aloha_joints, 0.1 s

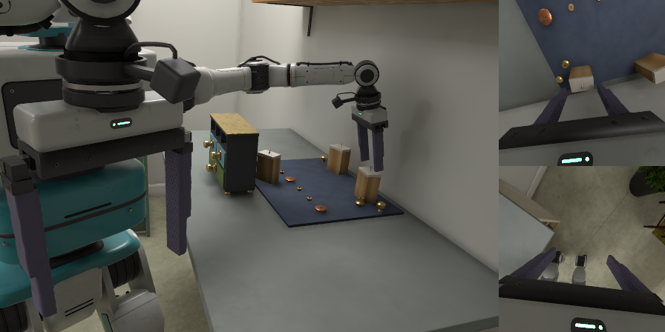R joints 117 28 -93 95 -66 97 -111, 430 -96 260, 0 0 -100, 0 -100 0, 128. L joints 92 103 -85 71 83 -83 22, 280 771 129, 14 19 -97, -81 59 -1, 75. Torso joints 324. Base. Camera 735 -245 497, -63 69 -36, 72 69 6
[1.603, 1.797, -1.483, 1.244, 1.441, -1.457, 0.386, 0.59, 2.035, 0.480, -1.623, 1.664, -1.146, 1.691, -1.942, 1.00, 0.324, 0.000, 0.000, 0.000]

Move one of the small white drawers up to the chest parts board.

[1.591, 1.800, -1.506, 1.253, 1.446, -1.430, 0.396, 0.59, 2.034, 0.480, -1.624, 1.664, -1.146, 1.691, -1.942, 1.00, 0.324, 0.000, 0.000, 0.000]
